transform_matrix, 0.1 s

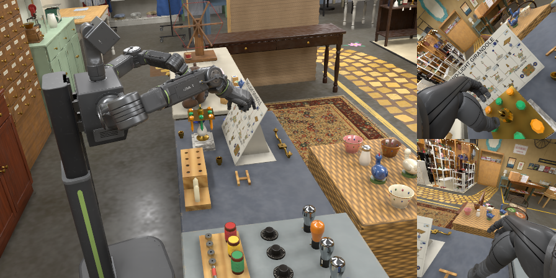R 501 -360 399, 21 44 -87, 90 -44 0, 53, tips 12 -5 104, 12 84 105, 5 37 62, -8 34 55, -18 33 50. L 507 162 254, 0 1 -100, -97 25 0, 40, tips 13 -13 105, 20 -66 106, 5 -65 105, -8 -34 55, -18 -33 50. Base. Camera -21 -1568 961, 27 84 -46, 94 -34 -7
right matrix: 0.382 0.899 0.213 0.501 0.786 -0.437 0.436 -0.360 0.486 0.001 -0.874 0.399; gripper: 0.053; thumb: 0.012 -0.005 0.104; index: 0.012 0.084 0.105; middle: 0.005 0.037 0.062; ring: -0.008 0.034 0.055; little: -0.018 0.033 0.050
left matrix: -0.248 -0.969 0.005 0.507 -0.969 0.248 0.008 0.162 -0.009 -0.002 -1.000 0.254; gripper: 0.040; thumb: 0.013 -0.013 0.105; index: 0.020 -0.066 0.106; middle: 0.005 -0.065 0.105; ring: -0.008 -0.034 0.055; little: -0.018 -0.033 0.050
base: 0.000 0.000 0.000

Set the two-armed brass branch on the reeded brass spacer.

right matrix: 0.382 0.899 0.213 0.501 0.786 -0.437 0.437 -0.358 0.486 0.001 -0.874 0.399; index: 0.012 0.083 0.105; middle: 0.005 0.037 0.061; little: -0.018 0.033 0.049
left matrix: -0.248 -0.969 0.005 0.507 -0.969 0.248 0.008 0.163 -0.009 -0.002 -1.000 0.254; ring: -0.008 -0.034 0.056
base: 0.001 -0.003 -0.012
